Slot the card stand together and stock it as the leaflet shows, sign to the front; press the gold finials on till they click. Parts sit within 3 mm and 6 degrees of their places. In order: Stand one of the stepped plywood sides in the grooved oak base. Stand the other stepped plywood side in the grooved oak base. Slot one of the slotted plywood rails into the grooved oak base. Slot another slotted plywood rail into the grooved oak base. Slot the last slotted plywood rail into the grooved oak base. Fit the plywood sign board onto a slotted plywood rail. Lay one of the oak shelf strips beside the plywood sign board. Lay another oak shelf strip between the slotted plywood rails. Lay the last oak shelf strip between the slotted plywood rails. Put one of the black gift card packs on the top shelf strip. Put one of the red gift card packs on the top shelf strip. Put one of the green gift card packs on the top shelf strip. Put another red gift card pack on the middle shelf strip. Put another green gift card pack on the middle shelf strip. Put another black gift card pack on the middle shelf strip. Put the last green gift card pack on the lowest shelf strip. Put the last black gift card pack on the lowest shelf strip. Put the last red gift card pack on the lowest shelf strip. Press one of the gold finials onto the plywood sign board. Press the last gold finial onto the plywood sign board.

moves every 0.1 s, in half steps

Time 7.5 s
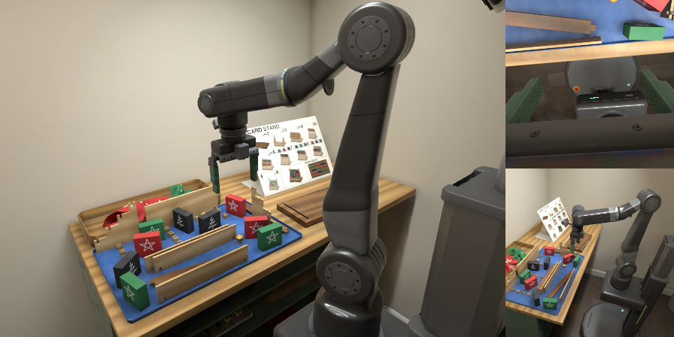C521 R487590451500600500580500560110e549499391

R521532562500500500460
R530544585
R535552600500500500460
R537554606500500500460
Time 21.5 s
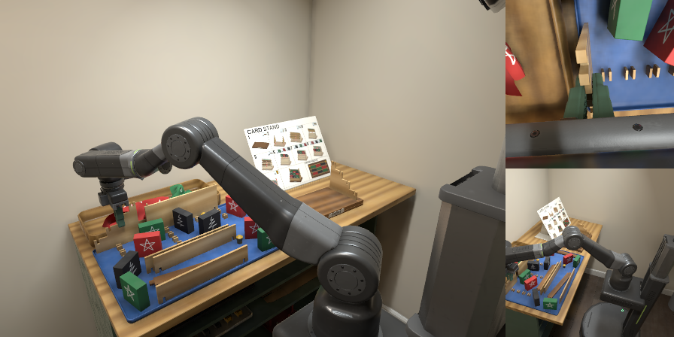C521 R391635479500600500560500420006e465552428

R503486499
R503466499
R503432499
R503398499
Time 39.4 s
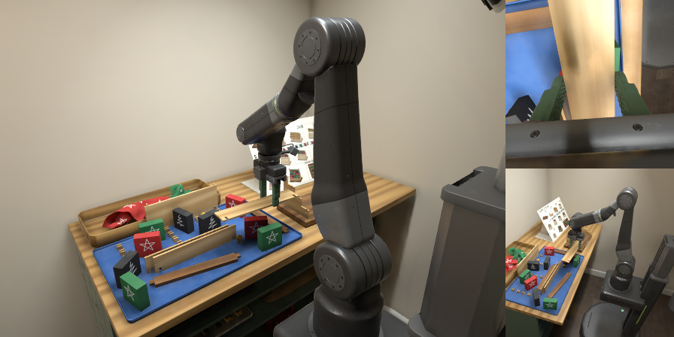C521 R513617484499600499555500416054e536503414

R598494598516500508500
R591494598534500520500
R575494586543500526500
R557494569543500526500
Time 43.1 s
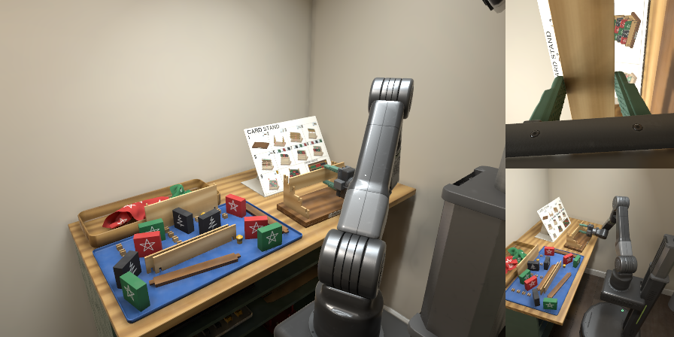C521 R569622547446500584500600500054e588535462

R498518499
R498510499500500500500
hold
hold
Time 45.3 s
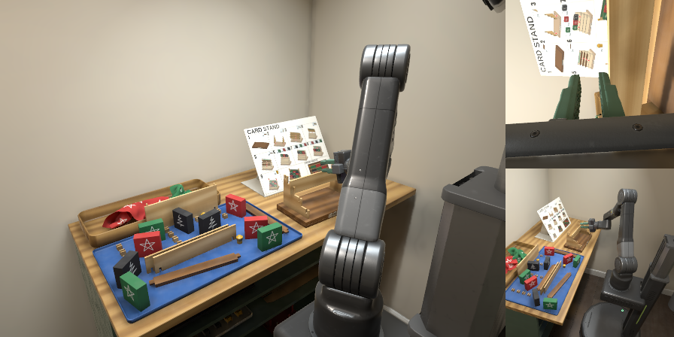C521 R563610535447531579518595474020e574515441

R455488470463500476500
R456490468462498475500
R457496467462498475500
R456502468462500475500
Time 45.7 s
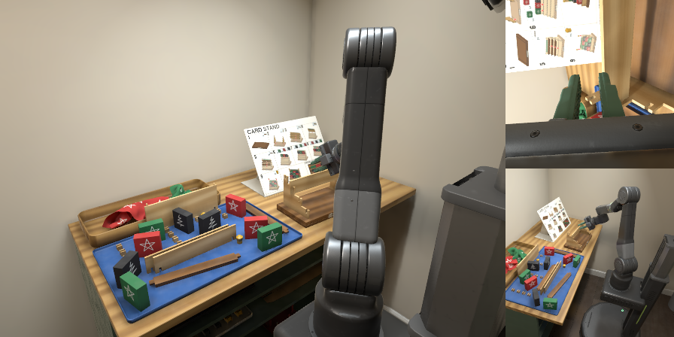C521 R553608529455561566534580450020e559506428

R456504466463500473500
R456504466463500473500
R458508465463500476500
R458512465463500476500
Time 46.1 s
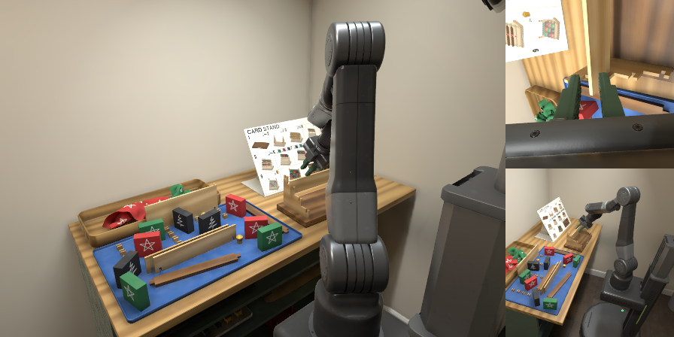C521 R544610522468583546547555431020e550504422

R459510463463500473500
R451514455454498467500
R434520440441498459500
R417522433444500461500
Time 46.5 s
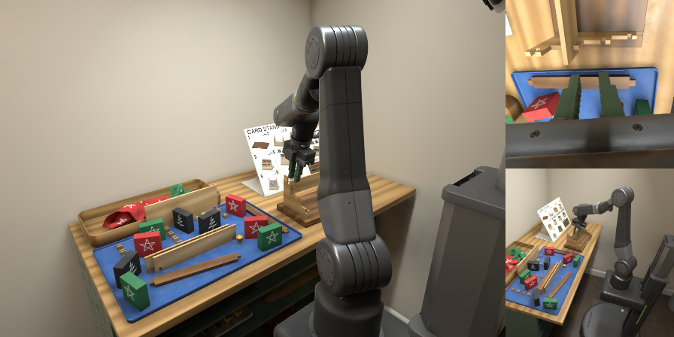C521 R531613511493599511557513419020e541505425

R404524434466500475500
R396528433485498490500
R389530432
R388532433500496500500
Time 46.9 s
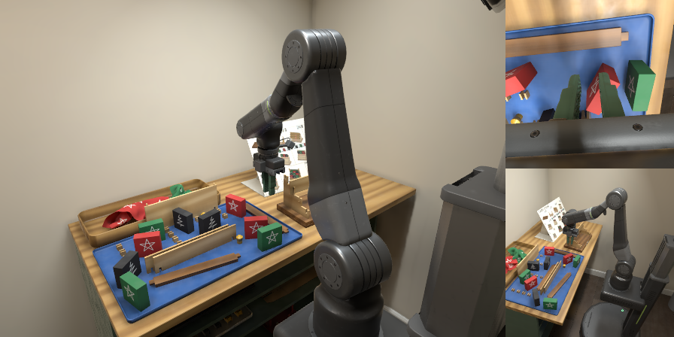C521 R508619497501600501559500419020e531507425

R390536434
R395538438499498502500
R403540443498498503500
R423540456
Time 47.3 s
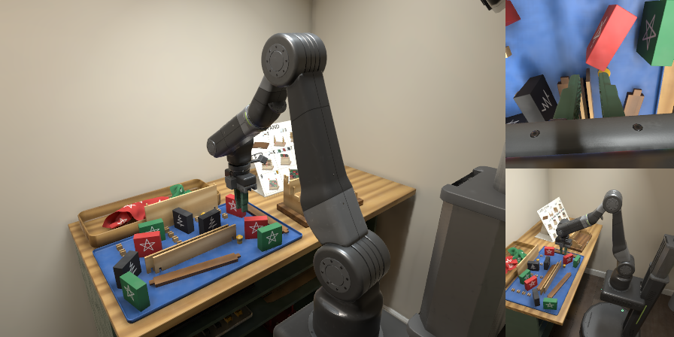C521 R487628485501600500560499420020e521508423

R452534471
R478522486
R493510496
hold
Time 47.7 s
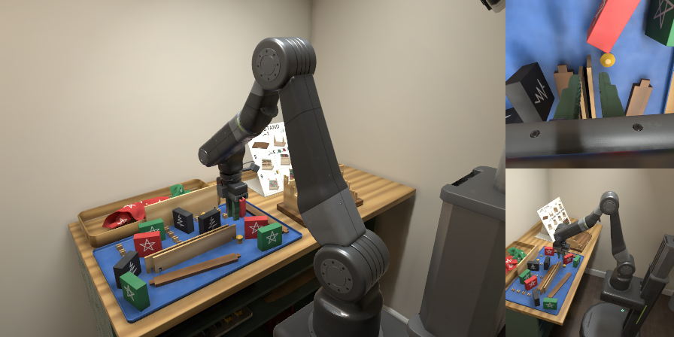C521 R482632482500600500560500420020e516510424

R501500498
hold
R501506498
R503520499
R503532499
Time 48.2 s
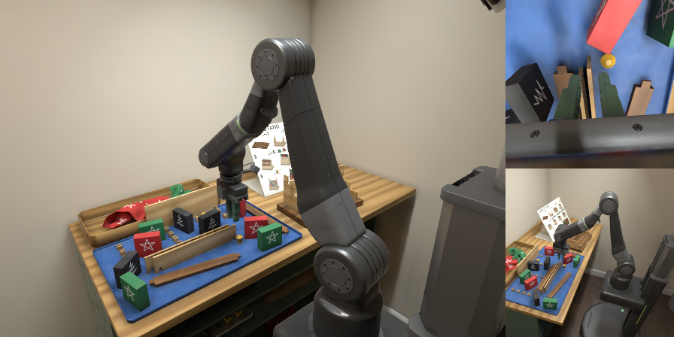C521 R482634482500600500560500420020e515511425

R502538501
R502536501
R501530498
R501520498
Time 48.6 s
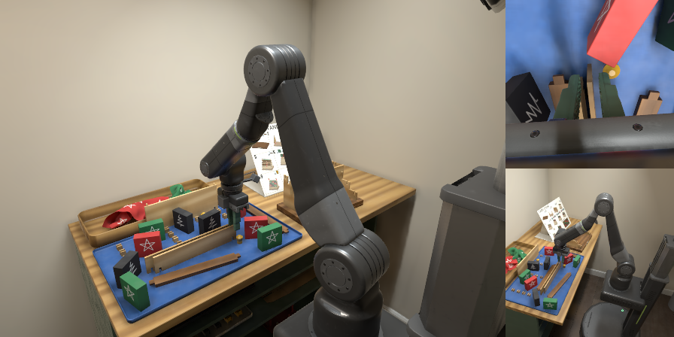C521 R482642482500600500560500420020e511514429

hold
hold
hold
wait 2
R504498498
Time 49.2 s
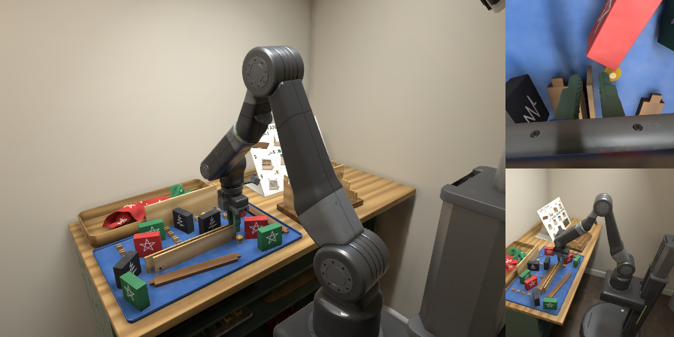C521 R482643482500600500560500420020e511514430

hold
hold
hold
R501500498500498500480
hold
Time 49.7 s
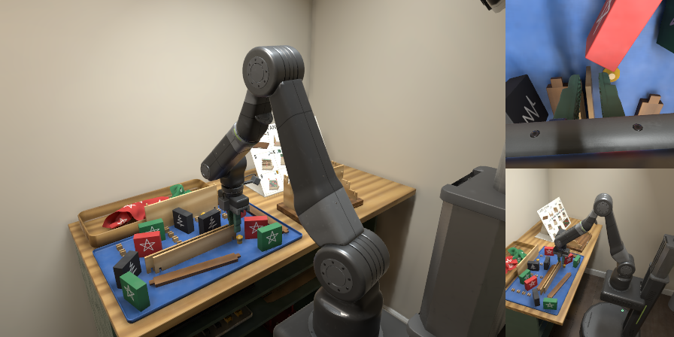C521 R482643482500600500561500421020e511514430

hold
hold
hold
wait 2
R503496495502498501500
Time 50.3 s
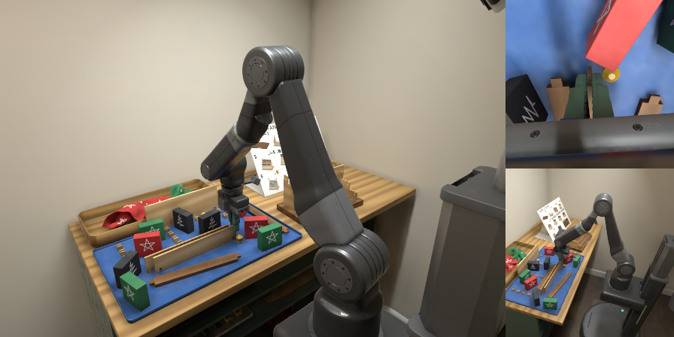C521 R482643482500600500561500421005e511514430

R504496493502496501500
R506498494500496500500
R505502496500496500500
hold
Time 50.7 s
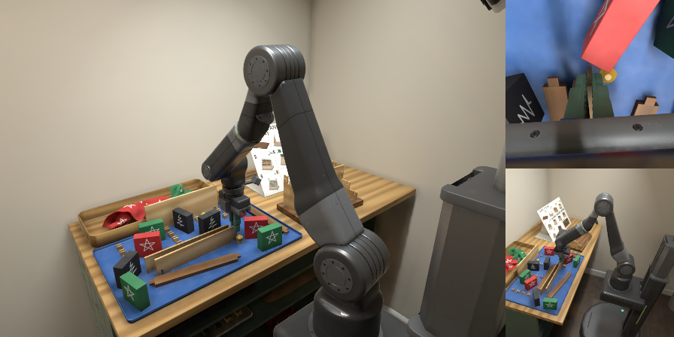C521 R483643481500600500563500422005e512513429

hold
hold
R501500498500500500510
hold
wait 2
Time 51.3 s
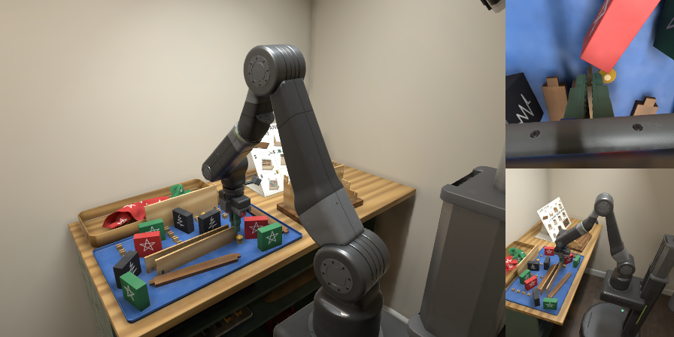C521 R483643481500600501563501423006e512513429

hold
hold
R501488498
R501470498
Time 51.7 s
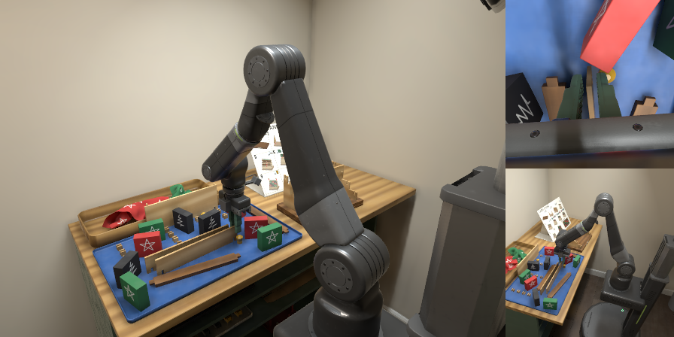C521 R483643481500600500563500423015e512513428

R489448488
R467428471
R444422454
R427428437
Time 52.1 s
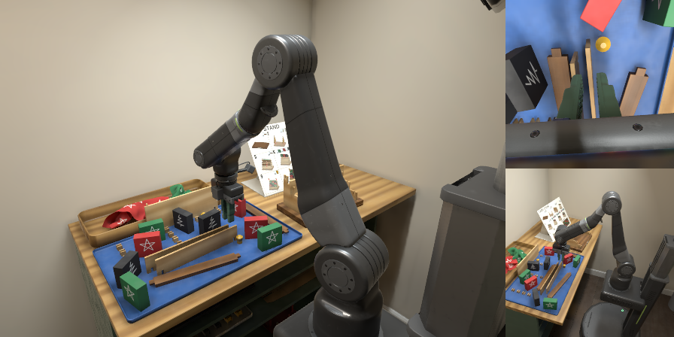C521 R476629476500600501563501423015e516508419

R420436433
R423440435
R436452448
R457468464
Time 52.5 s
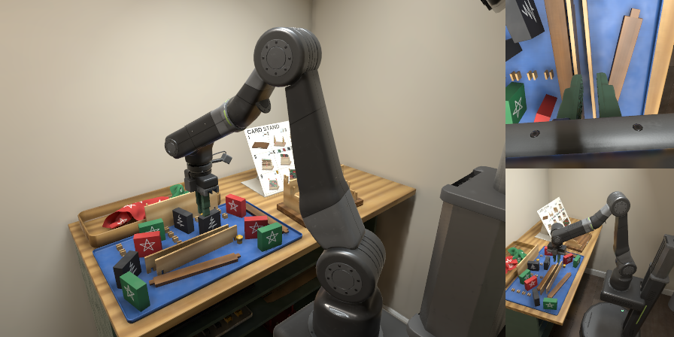C521 R460616462500600501563501423015e517506410

R477482480
R491492492499502502500
hold
R503500499
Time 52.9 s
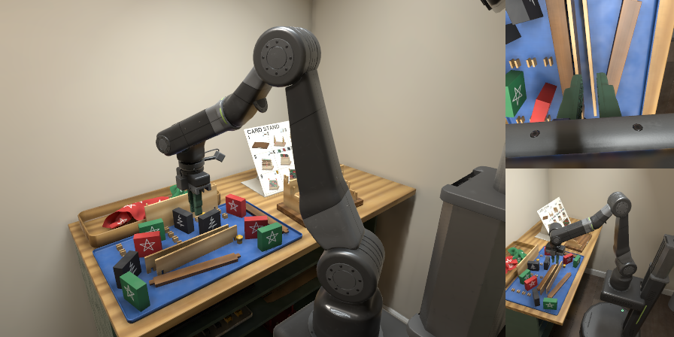C521 R457614460500600501563501422015e516506408

hold
hold
R503516499
R503536499
R502560501
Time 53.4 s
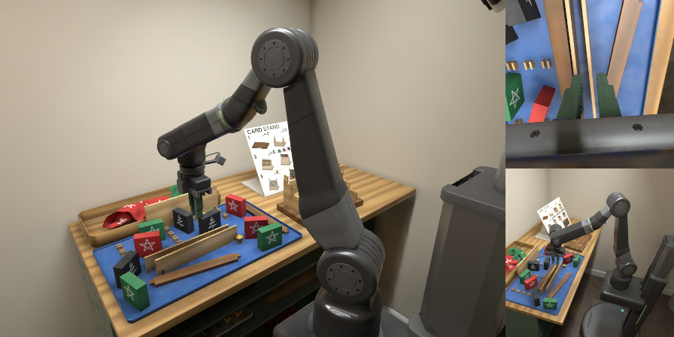C521 R457618460500600500563501422015e515507409

R502572501
R503562499
R501542498500500500500
R503520499
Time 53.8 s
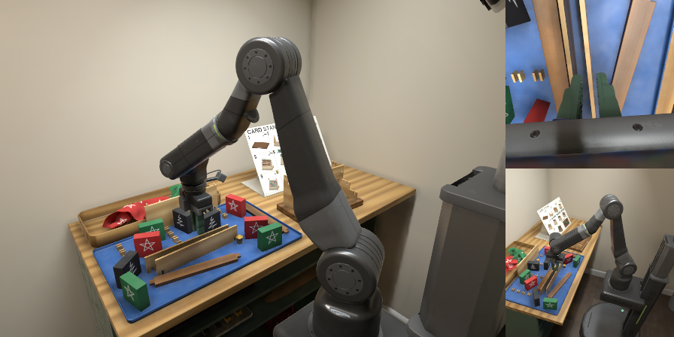C521 R457631460500600500563500422015e508510413

hold
hold
R501498498
R501502498
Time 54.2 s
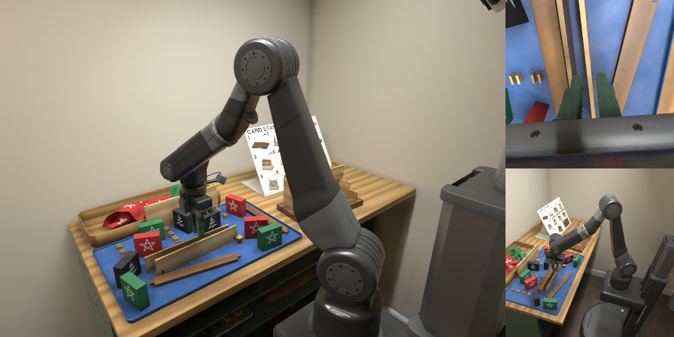C521 R457632460500600500563500422015e507510414

R501514498
R503528499
R502536501
R502538501
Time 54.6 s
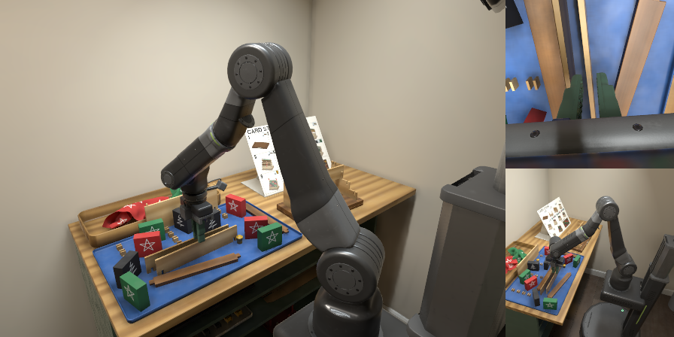C521 R457638460500600500563500422015e504512415

R503534499
R501526498
R501514498
hold
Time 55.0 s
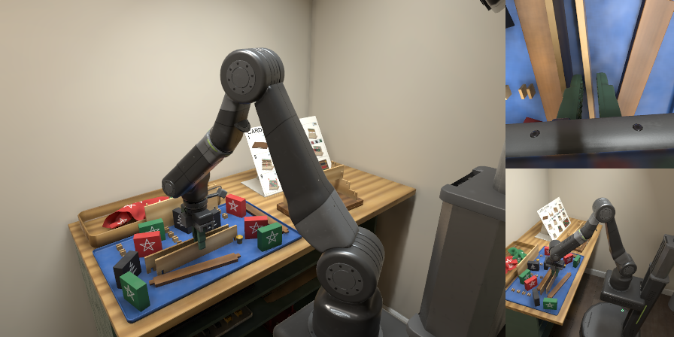C521 R457643460500600500563500422015e500515417

hold
hold
R503498499500500500485
hold
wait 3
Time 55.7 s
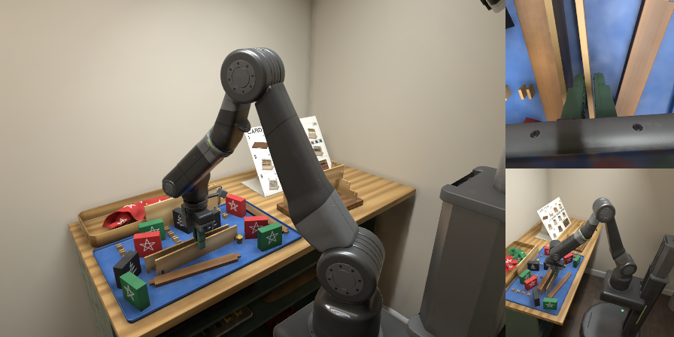C521 R457643460500600500563500422005e501515417

hold
R500488500
R500468500
R509438504
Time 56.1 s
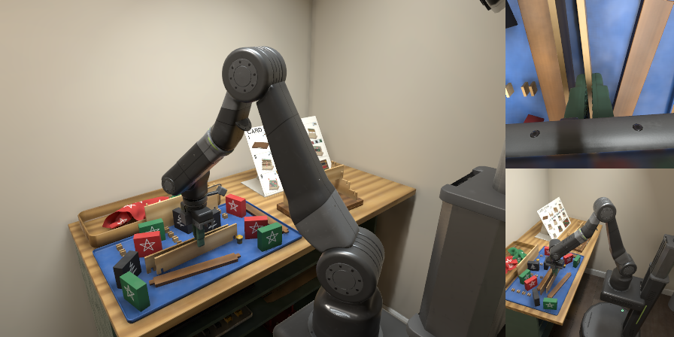C521 R457640460500600500563500422005e502513416

R521408512
R543398526
R568406543
R589424557500502500500
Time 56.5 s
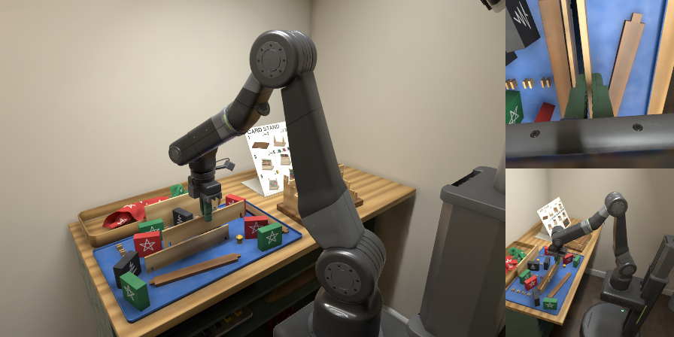C521 R465621466500600500563500422005e517506412

R603442566500504500500
R609460570
R612474574499504497500
R613482575
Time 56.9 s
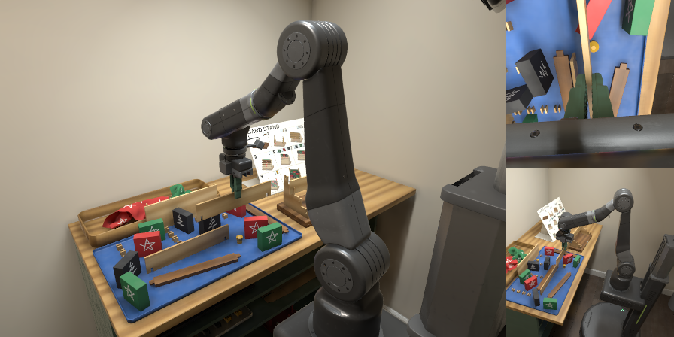C521 R488611480499600500561500420005e529504413

R613490575501504498500
R614496573
R614500573501502498500
R613502575501504498500
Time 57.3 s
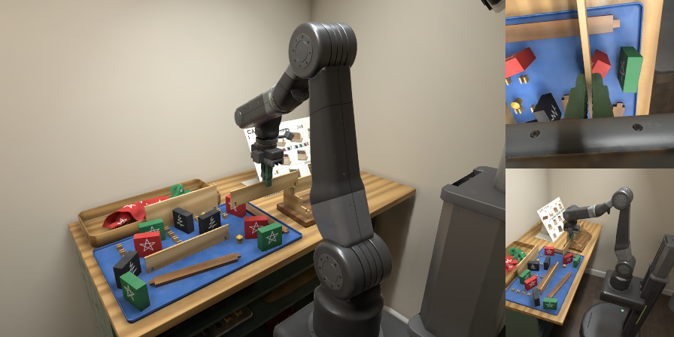C521 R512609497499600500559500419005e534504420

R613506575
R615508576501502498500
R615510576501504498500
R613514575
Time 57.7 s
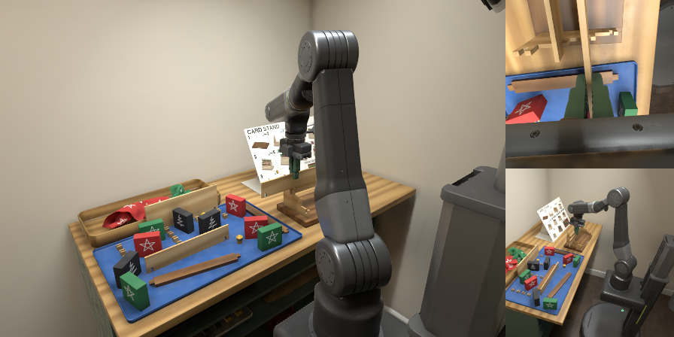C521 R537611513499600500557500418005e540508432

R613518572501502498500
R608522569501504498500
R599530564
R577536551501502498500
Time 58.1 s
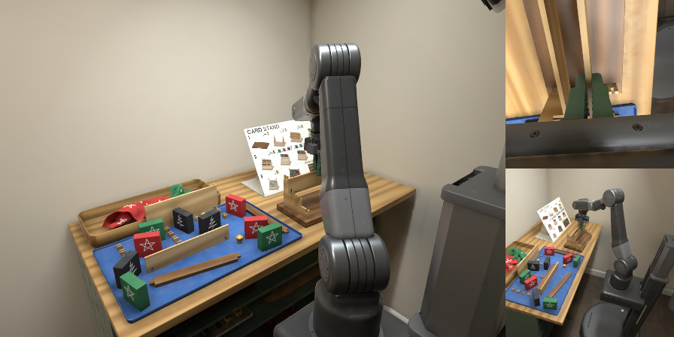C521 R560615528500600500555500416005e547515447

R545536530
R518526512
R506510502
hold
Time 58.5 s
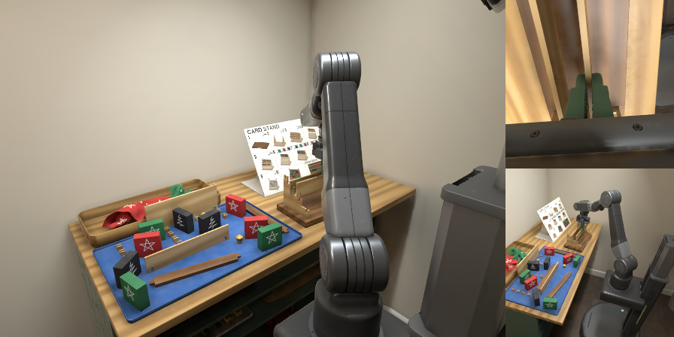C521 R566621532500600500555500416005e549519452

hold
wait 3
R498498496
hold
hold
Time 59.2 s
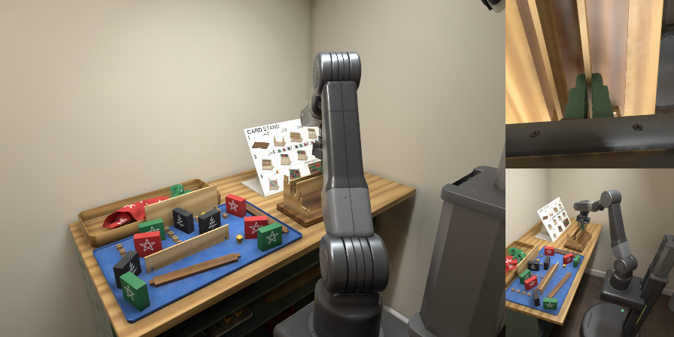C521 R566621532500600500554500416005e549519452

hold
R499506497
R499514497
R501518498
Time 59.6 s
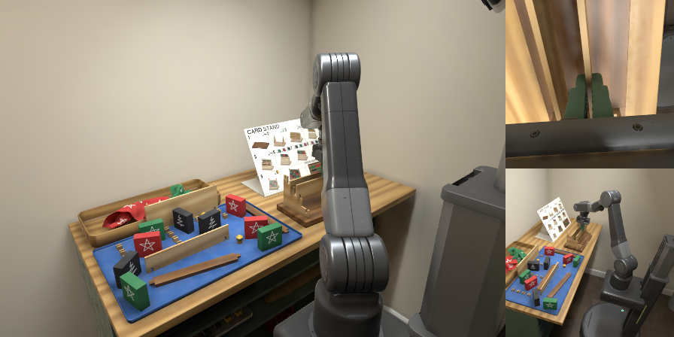C521 R566623532500600500554500416005e549519453

R501520498
R499522497
R499522497
R499520497
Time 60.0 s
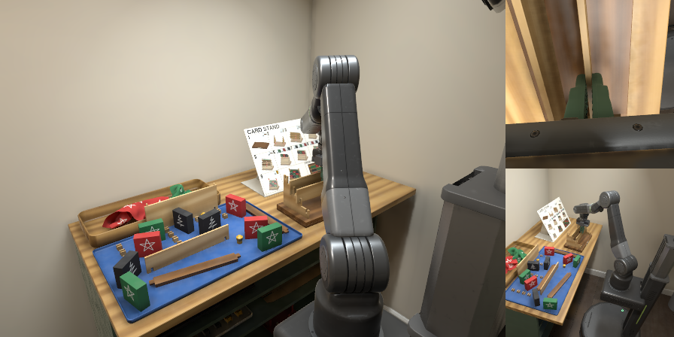C521 R566628532500600500554500416005e549521455

R498520499
R498510499
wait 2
R499502497500500500513
hold
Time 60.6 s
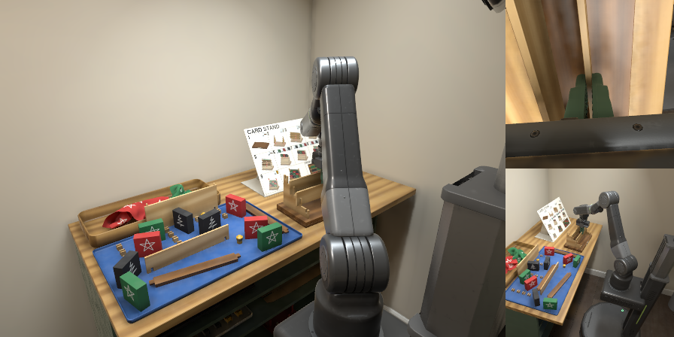C521 R566630532500600500554500416005e549521456

hold
hold
hold
hold
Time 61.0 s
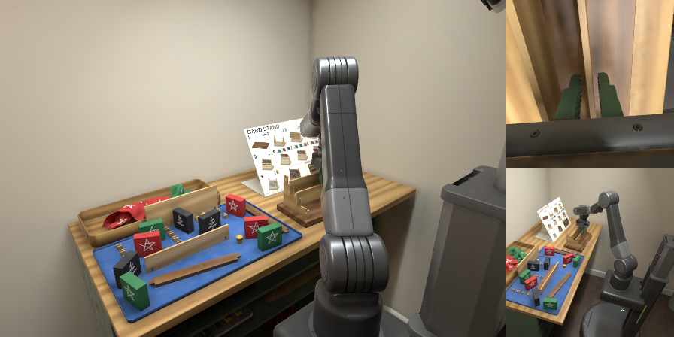C521 R566631532500600500554500416018e549522456

R499486497
R499468497
R485446490
R463428476
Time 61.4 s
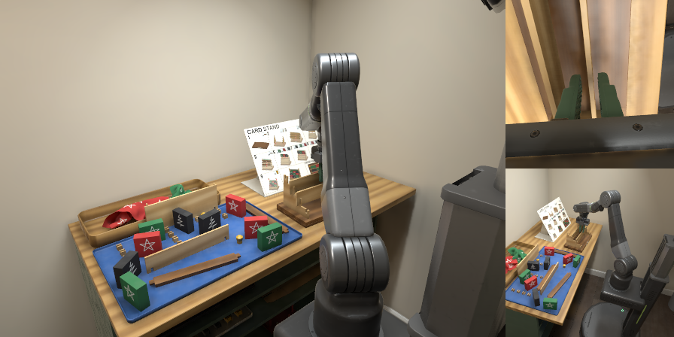C521 R564622531500600500554500416018e549519453

R434430459
R408446444500498500500
R393464434
R388476430500498500500
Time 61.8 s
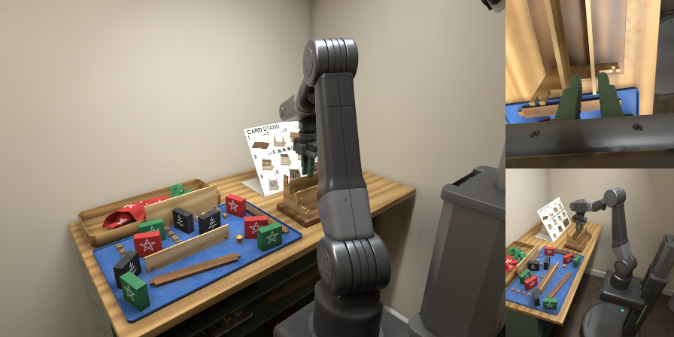C521 R544612519501600500555500417018e542511439

R388482430
R388486430499498502500
R388490430499496502500
R388494430
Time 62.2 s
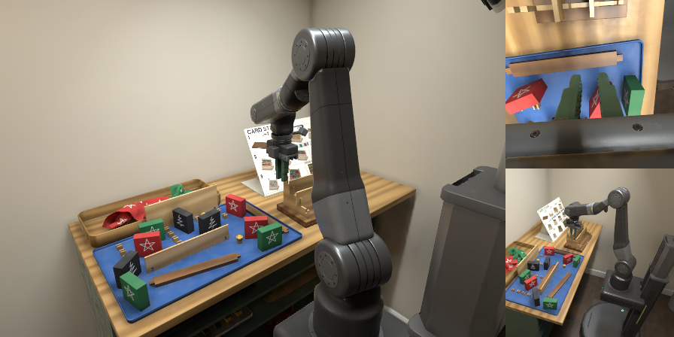C521 R520610504501600500557500418018e535506426

R385496431
R385496431501498503500
R388498430
R388498430499498502500
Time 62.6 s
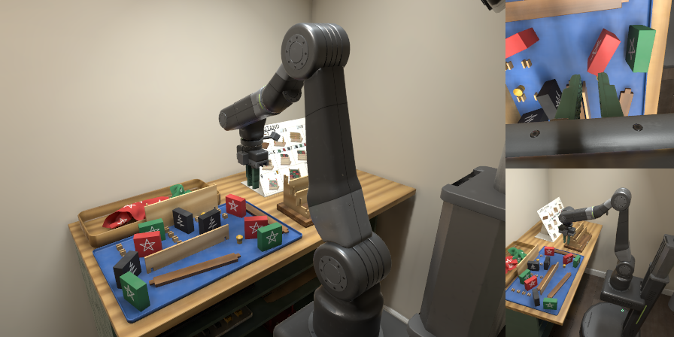C521 R495609490500600501558500418018e530504417

R387500432
R385502431500498500500
R385502431
R387504432499498502500
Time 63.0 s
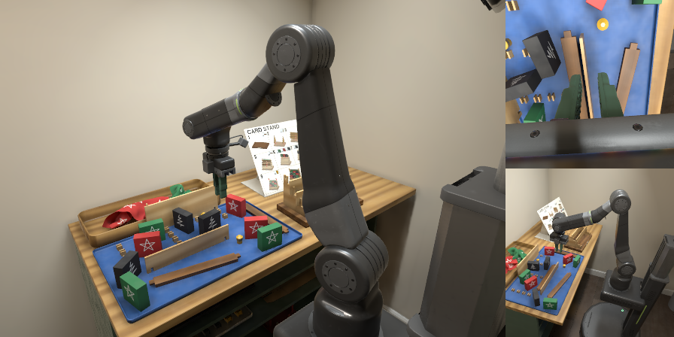C521 R470609475501600501559500419018e523505413

R392508435499496502500
R400514441
R421518453
R451520470
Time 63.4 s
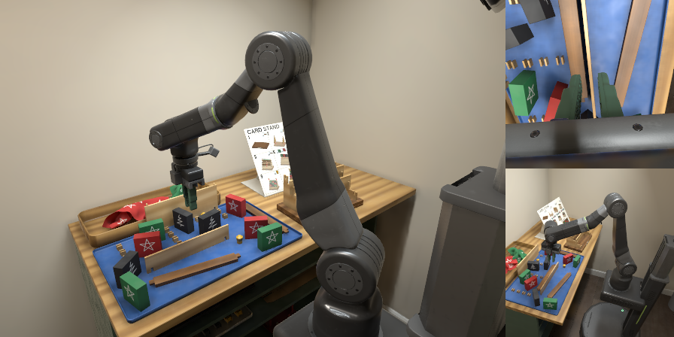C521 R451613463501600501560500420018e513508411

R474516485
hold
hold
hold
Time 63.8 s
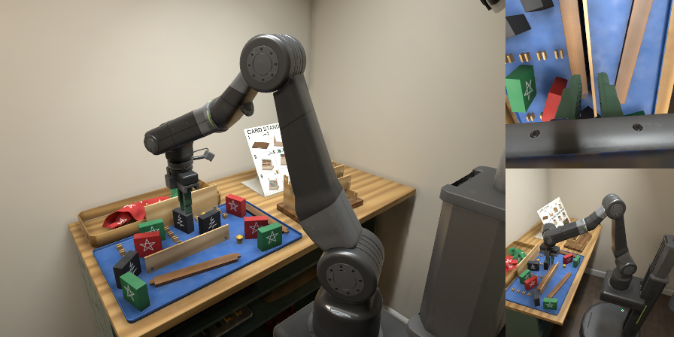C521 R449614462501600500560500420018e510509411

hold
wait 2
R504498501
hold
hold
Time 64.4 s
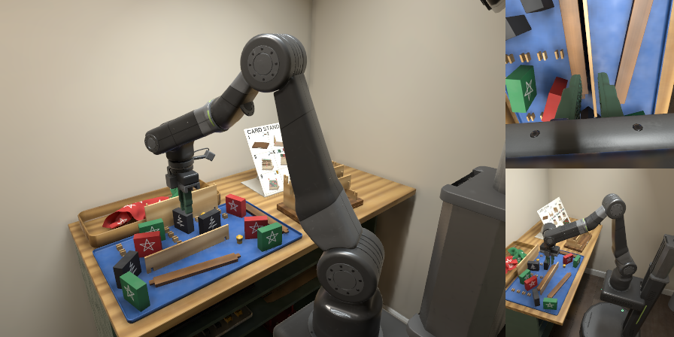C521 R449614462500600500560500420018e511509411

R503500499
hold
R503502499500500500508
R501516498
R501534498
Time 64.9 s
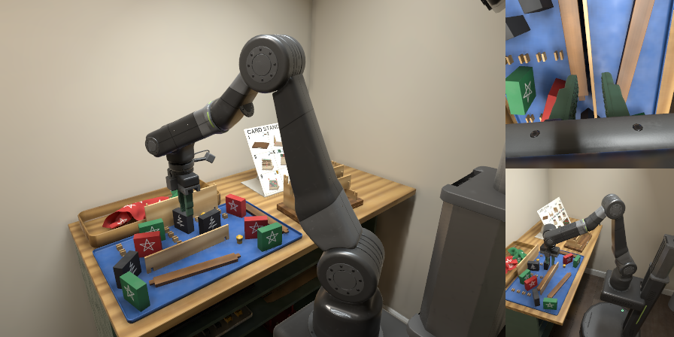C521 R449617462500600500560500420026e510509412

R501558498
R501572498
R501562498
R503540499
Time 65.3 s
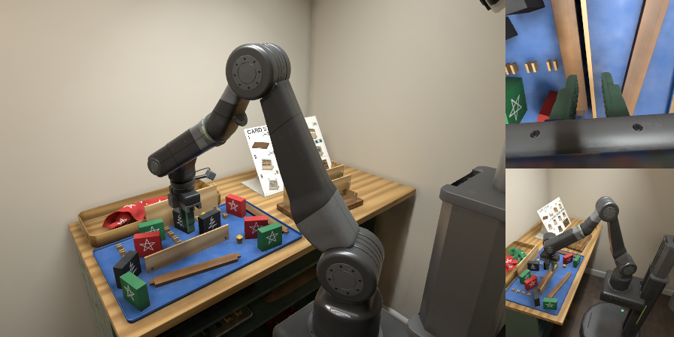C521 R449630462501600500560500420026e503512415

R503520499
hold
hold
hold
R503512499
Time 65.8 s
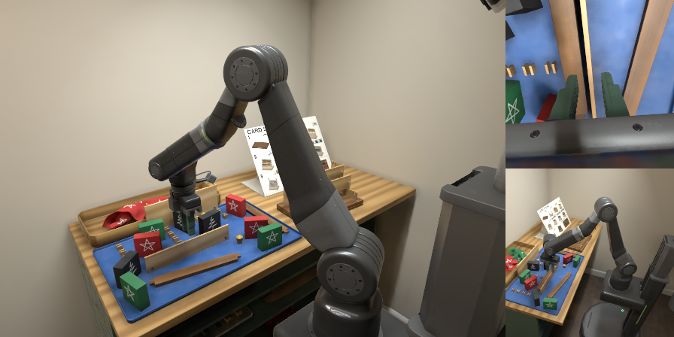C521 R449632462500600500560500420026e502513416

R503528499
R501538498
R501540498
R503534499
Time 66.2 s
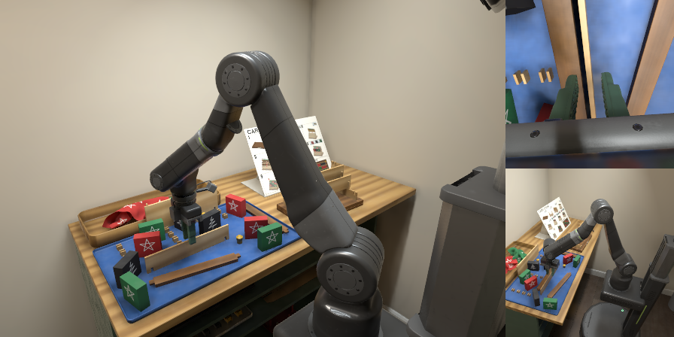C521 R449641462501600500560500420026e498516418

R503526499
R503512499
hold
hold
hold
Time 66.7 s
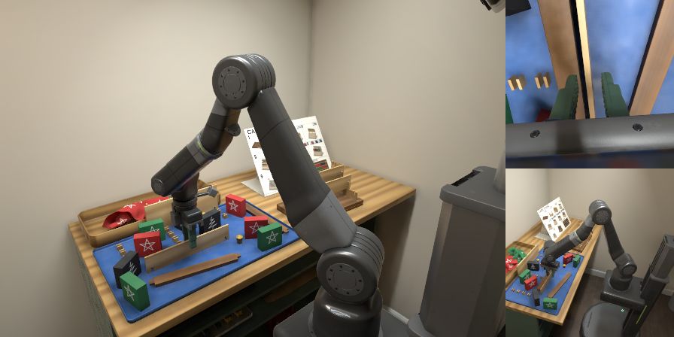C521 R449643462500600500560500420026e496517419

R501500498499500502474
hold
hold
R503498499
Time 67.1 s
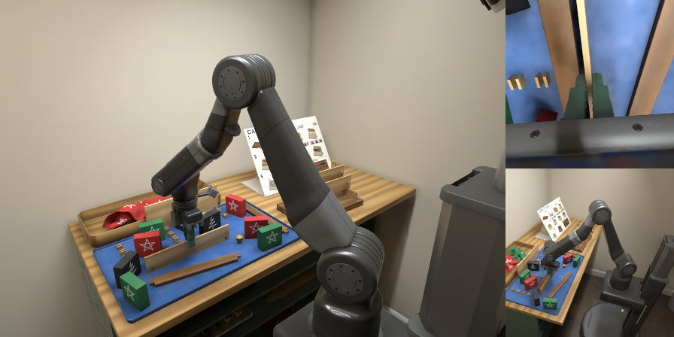C521 R449643462500600500560500420005e496517419

hold
hold
R503494499
R503478499
R504456501
